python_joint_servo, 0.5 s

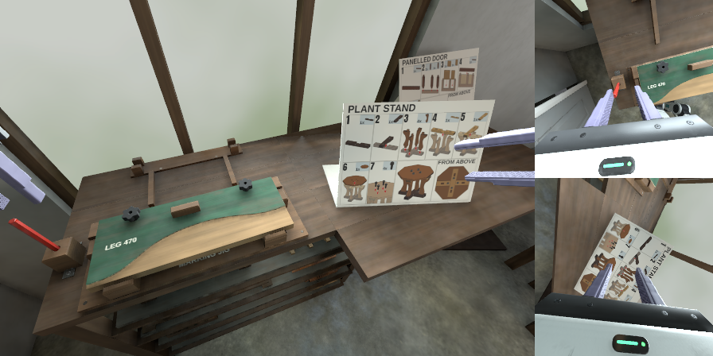R joints 15 63 10 122 73 -80 83, 502 -345 270, 68 26 -69, 53 47 71, 55. L joints 29 88 -13 102 -89 105 32, 364 507 220, 2 0 -100, 34 -94 0, 50. Torso joints 377. Base. Head 6 46. Camera 150 8 547, 69 7 -72, 10 -100 0
right.servo_j([0.270, 1.107, 0.183, 2.136, 1.280, -1.388, 1.455])
right.gripper.move(0.055)
left.servo_j([0.500, 1.541, -0.230, 1.778, -1.545, 1.824, 0.565])
left.gripper.move(0.050)
torso.move(0.377)
base.move(0.000, 0.000, 0.000)
head.move(0.100, 0.800)

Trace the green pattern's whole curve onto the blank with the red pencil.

right.servo_j([0.269, 1.100, 0.187, 2.137, 1.277, -1.393, 1.453])
left.servo_j([0.827, 1.635, -0.624, 1.780, -1.485, 1.745, 0.564])
head.move(0.097, 0.800)
